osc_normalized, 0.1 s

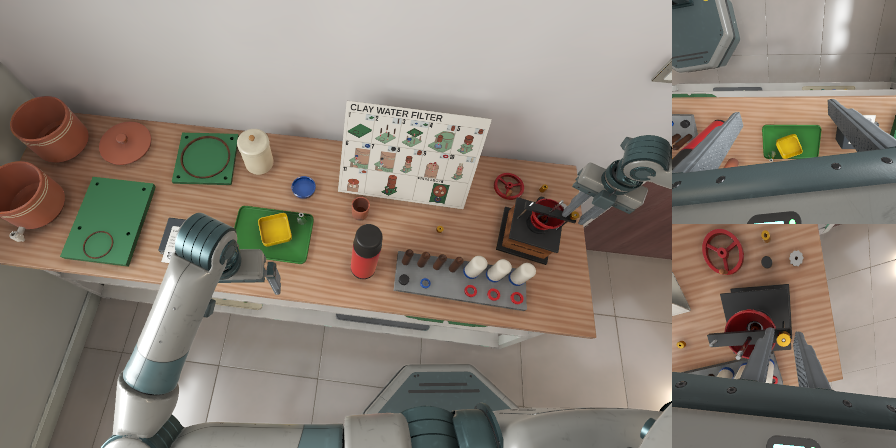R 571 -225 881, 0 0 -100, -54 -84 0, 30. L 363 563 994, 0 0 -100, 0 100 0, 128. Base. Camera 140 375 1827, 40 0 -92, -1 -100 0

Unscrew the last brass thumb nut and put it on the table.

[0.000, 0.000, 0.000, -0.002, 0.001, -0.006, 1.00, 0.000, 0.000, 0.000, 0.000, 0.000, 0.000, -1.00, 0.000, 0.000, 0.000]
